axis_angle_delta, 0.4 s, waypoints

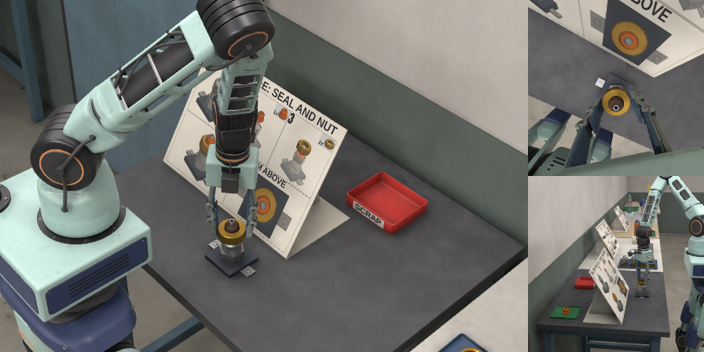R 333 -41 897, 0 0 -100, 68 -73 0, 56. Base. Camera -503 -1013 2111, 52 55 -65, 74 -67 3

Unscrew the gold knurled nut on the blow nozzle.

position: 0.0 -0.1 -0.1; rotation: 0.00 0.00 -1.00 0.5; gripper: 7.0
base: 0.0 0.0 0.0
